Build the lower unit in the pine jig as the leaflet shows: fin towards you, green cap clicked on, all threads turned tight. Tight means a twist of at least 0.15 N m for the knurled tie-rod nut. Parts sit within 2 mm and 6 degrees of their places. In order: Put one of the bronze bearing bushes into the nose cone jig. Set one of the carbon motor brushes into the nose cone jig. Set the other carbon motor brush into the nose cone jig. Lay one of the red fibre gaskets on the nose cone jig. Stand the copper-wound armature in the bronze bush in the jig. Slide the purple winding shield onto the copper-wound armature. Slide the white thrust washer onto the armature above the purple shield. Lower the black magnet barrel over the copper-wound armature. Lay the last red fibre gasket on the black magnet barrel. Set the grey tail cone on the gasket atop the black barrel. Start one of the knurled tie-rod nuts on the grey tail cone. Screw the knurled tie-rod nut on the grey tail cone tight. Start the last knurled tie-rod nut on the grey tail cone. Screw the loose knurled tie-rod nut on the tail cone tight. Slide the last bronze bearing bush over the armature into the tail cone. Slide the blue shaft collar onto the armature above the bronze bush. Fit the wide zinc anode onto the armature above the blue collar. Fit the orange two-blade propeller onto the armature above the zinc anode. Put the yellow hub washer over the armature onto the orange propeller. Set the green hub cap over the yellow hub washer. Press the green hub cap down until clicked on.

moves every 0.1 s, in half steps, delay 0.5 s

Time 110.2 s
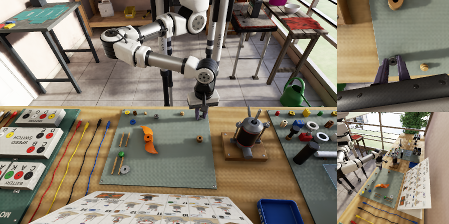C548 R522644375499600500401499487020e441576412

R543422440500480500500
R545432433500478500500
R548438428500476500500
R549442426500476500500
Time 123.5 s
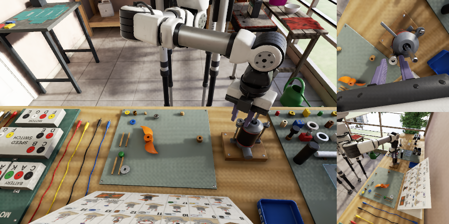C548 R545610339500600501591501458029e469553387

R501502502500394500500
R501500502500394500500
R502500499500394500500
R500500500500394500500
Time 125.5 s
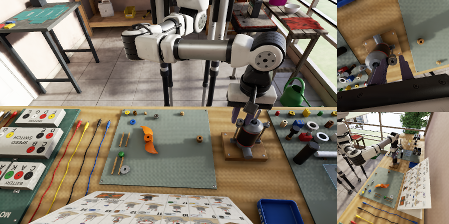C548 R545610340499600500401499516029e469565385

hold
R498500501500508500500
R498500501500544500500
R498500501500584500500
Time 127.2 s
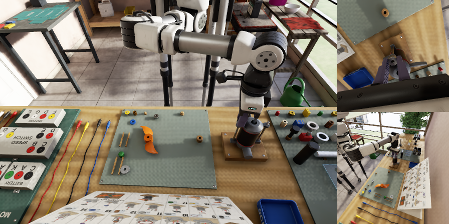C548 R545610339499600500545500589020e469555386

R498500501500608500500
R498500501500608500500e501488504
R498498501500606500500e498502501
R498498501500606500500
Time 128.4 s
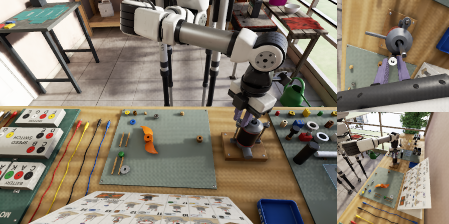C548 R545610340499600501531501405020e471547389

hold
R500498500500500500510
R500498500500500500509
hold
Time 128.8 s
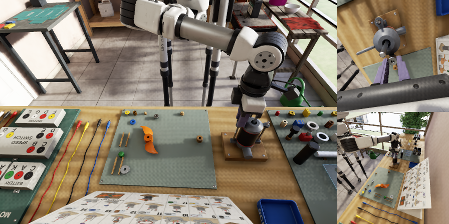C548 R545610340499600501484501401020e472543390

hold
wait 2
R500500500500476500500
R500500500500434500500
R500502500500404500500
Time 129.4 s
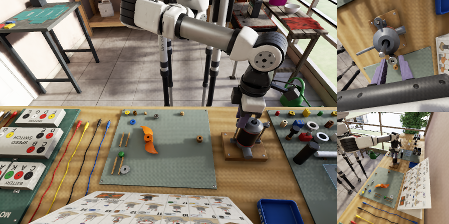C548 R545610340499600501484501401030e472543390

R499502498500396500500e491536490
R500500500500394500500
R500500500500394500500
R500500500500394500500
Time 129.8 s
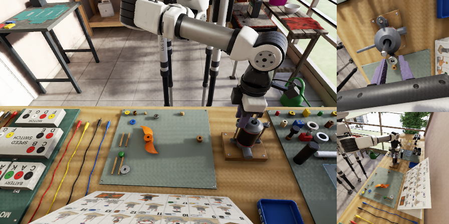C548 R545610340499600501506501400029e471544389

R500500500500394500500
R500500500500394500500
R502500499500394500500
R502500499500394500500
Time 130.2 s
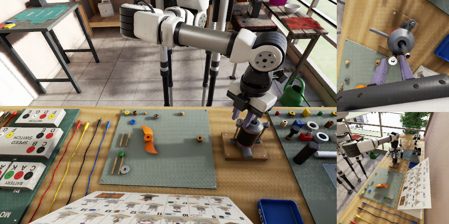C548 R545610339499600501574501433029e470551388

R500500500500394500500
R500502500500394500500
R500500500500394500500
R501500502500394500500
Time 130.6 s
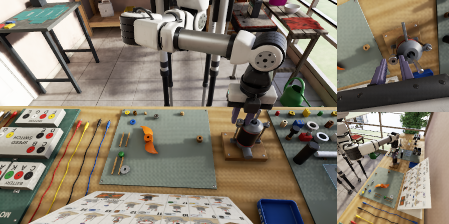C548 R545610339499600501600501505029e469555386

R501500502500394500500
R500500500500394500500
R500500500500394500500e501522496
R500500500500394500500
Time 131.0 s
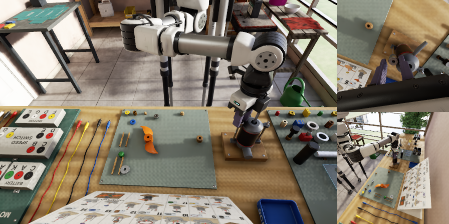C548 R545610339499600501567500574029e469559386

R501500502500394500500
R501500502500394500500
R500500500500394500500
R499500498500394500500e500500500
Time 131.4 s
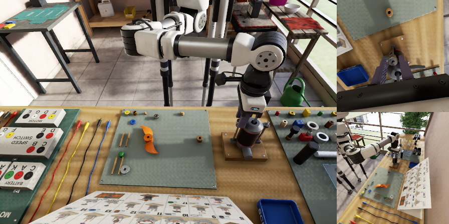C548 R545610340499600500495500600029e469563385

R500500500500394500500e501484502
R500500500501418502500
R500500500500458500500
hold
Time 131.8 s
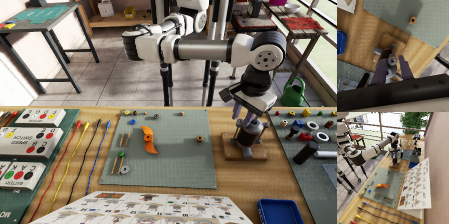C548 R545610340499600500426499567029e469566384

hold
R500500500500502500482
hold
hold
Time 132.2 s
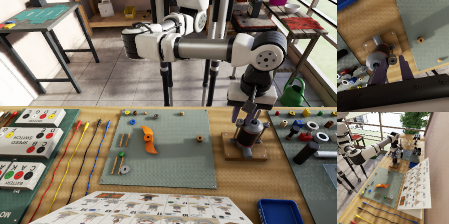C548 R545610340499600500401499516029e469564385

hold
hold
hold
R498500501501520502500
R498500501500558500500
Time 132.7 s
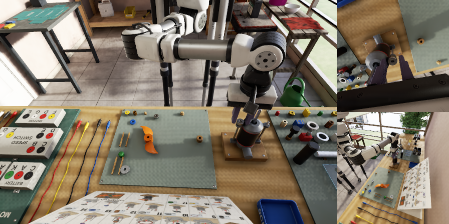C548 R545610340499600500401499516025e469564385

R500500500500588500500
R498498501500598500500
R498498501500598500500
R498498501500596500500
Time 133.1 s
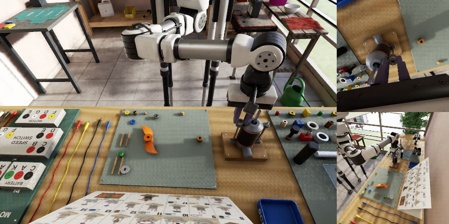C548 R545610340499600500402499521020e469564385

R498498501500598500500
R498498501500598500500
R498498501500598500500
R498498501500596500500
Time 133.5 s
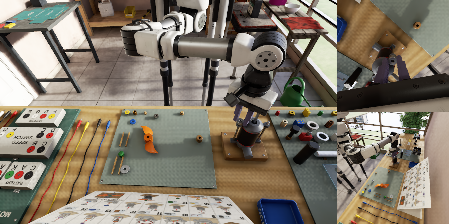C548 R545610340500600500437499578020e469561385

R498498501500596500500
R498498501500598500500
R498498501500592500500
R498498501500580500500
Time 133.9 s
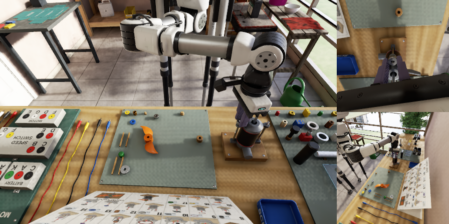C548 R545610340500600500504500600020e469557386

R498498501500572500500
R498498501500568500500
R498498501500568500500
R498498501500568500500
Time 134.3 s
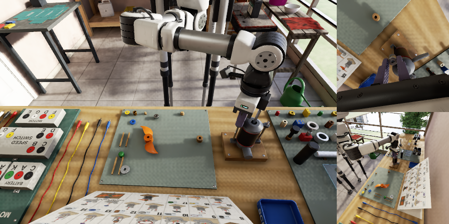C548 R545610339499600500568500574020e469553387

R498498501500568500500
R498498501500568500500
R498498501500568500500
R498498501502568499500e499504498
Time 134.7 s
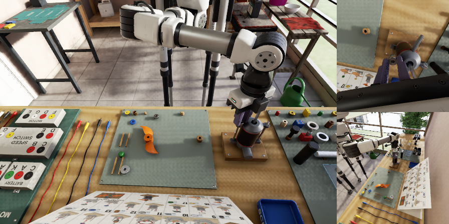C548 R545610339499600500595501530020e470550388

R498498501500568500500e496518495
R498498501500568500500
R498498501500568500500
R498498501500568500500e501488504
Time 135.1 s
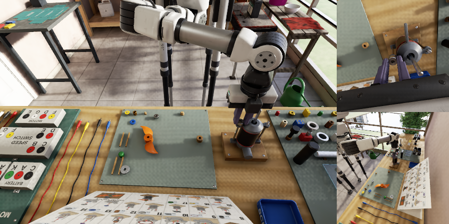C548 R545610339499600500598501480020e471546389

R498498501500566500500e497512497
R498498501500566500500
R498498501500568500500
R498498501500570500500e503488503
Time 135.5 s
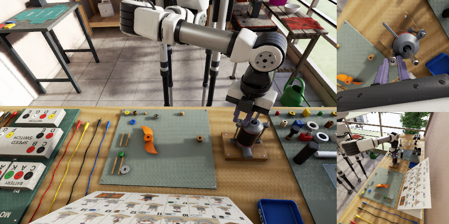C548 R545610339499600500576501435020e471547389

R498498501500554500500
R498498501500526500500
hold
hold
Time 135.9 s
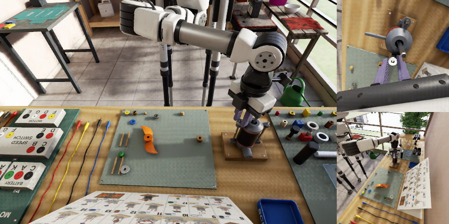C548 R545610340499600500536501407020e471547389

R498498501500500500510
hold
hold
hold
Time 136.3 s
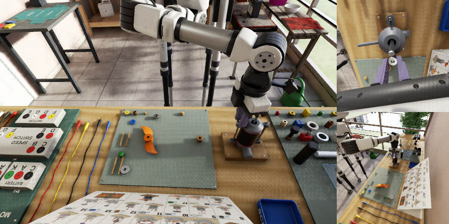C548 R545610340499600500512501401020e471546389

hold
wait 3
R500496500
R498476501
R493458504500498500500e493498506
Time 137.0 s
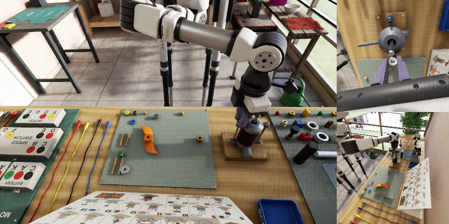C548 R545610340499600501512501401024e471546389

R475454513500492500500e474514512
R459464522500484500508e461510524
R451482526500476500500e457504531
R453500526500468500500e460510528
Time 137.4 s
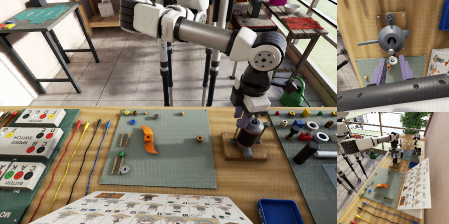C548 R545609340499600501512501401030e471545390

R449514527500464500500
R444524529501462502500
R440528532501462502500
R439532534500464500500
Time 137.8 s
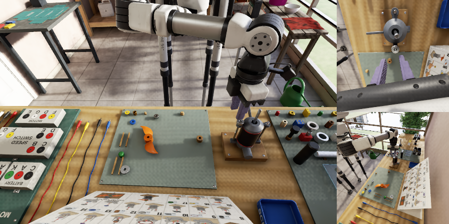C548 R538600343499600500520500402030e463546394

R435536533500464500500
R435536533502464499500
R435536535502464501500
R435536535501464502500
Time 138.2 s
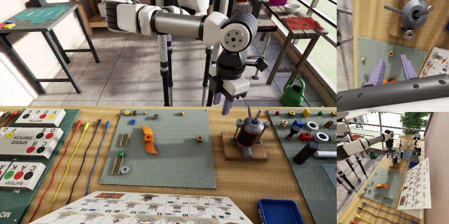C548 R527604349499600500546500411038e453551402

R435534533500464500500
R435534533500464500500e462536563
R435536533500464500500e466538564
R437536535500464500500
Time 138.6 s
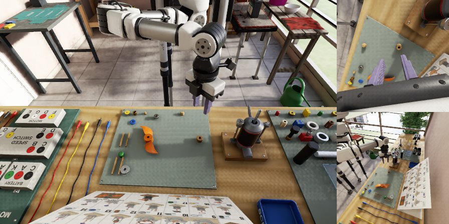C548 R514611356500600500568500427038e442557413

R437534535501464502500
R438532532501464502500
R444532529500464500500
R449530525500464500500
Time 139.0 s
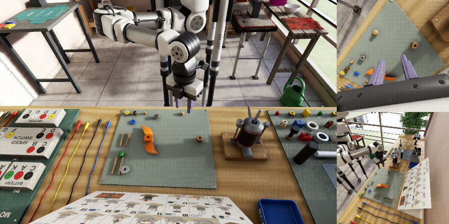C548 R500619364500600500585500447038e434565427

R455528525501466502500
R459530522501472502500
R464530519500484500500
R471530515500494500500
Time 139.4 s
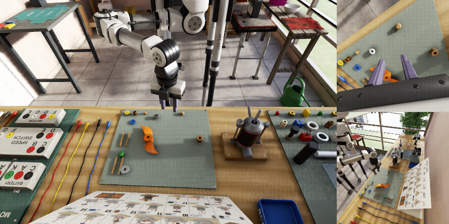C548 R486626371499600500596501472038e429570442

R484520509
hold
hold
R500498500
